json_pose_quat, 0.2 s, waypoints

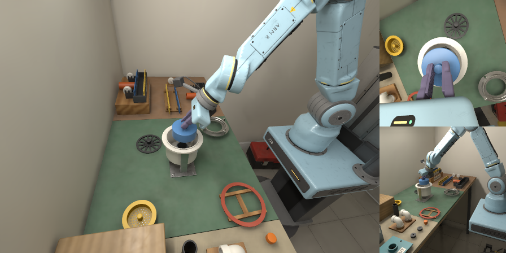R 608 18 179, 55 -9 -83, -16 -99 0, 16. Camera 691 423 513, -18 -74 -65, -98 17 8
{"arm": {"position": [0.608, 0.018, 0.179], "rotation": [0.026, 0.953, -0.078, 0.292], "gripper": 0.016}}

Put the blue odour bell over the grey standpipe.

{"arm": {"position": [0.608, 0.018, 0.178], "rotation": [0.027, 0.952, -0.077, 0.296], "gripper": 0.006}}
